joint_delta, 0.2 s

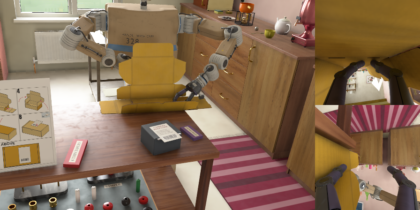R joints 92 24 -122 120 7 -14 -13, 320 76 863, 11 91 -41, -99 11 -1, 101, tips 0 -60 146, 0 57 147. L joints 95 42 -121 92 -9 17 -14, 496 121 816, 25 -76 -60, 95 30 2, 12, tips 0 15 146, 0 -14 146. Torso joints 391. Base. Camera 1860 -244 1497, -88 18 -44, 16 98 6

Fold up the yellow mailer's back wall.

R495503498508503495493499t500500500i500500500 L492493496493494500503519t500505502i500487504 B500500500
